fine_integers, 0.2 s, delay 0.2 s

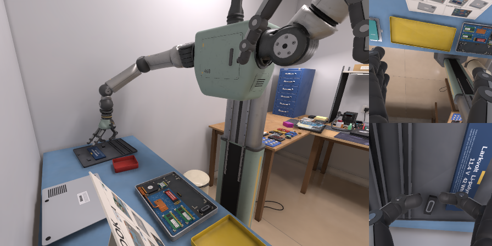R 421 -597 56, 7 -1 -100, 97 24 6, 21, tips 0 -20 129, 23 99 133, 0 19 131, -23 103 129. L 412 362 514, 0 0 -100, 0 -100 0, 126, tips 0 76 145, 23 -74 147, 0 -74 147, -23 -74 147. Base. Camera 690 464 482, -62 -73 -28, -77 64 3
42092,-59730,5643,18968,24321,548,2143,0,-2018,12879,2303,9872,13261,0,1895,13085,-2303,10252,12930,41153,36169,51379,31414,13,-24,12610,0,7571,14487,2303,-7407,14654,0,-7407,14654,-2303,-7407,14654,0,0,0

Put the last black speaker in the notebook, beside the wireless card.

43186,-65841,3003,23155,20408,720,2145,0,-2069,12903,2303,10213,12931,0,1893,13062,-2303,10245,12937,41218,36121,51364,31417,12,-31,12610,0,7571,14487,2303,-7407,14654,0,-7407,14654,-2303,-7407,14654,-8,9,1
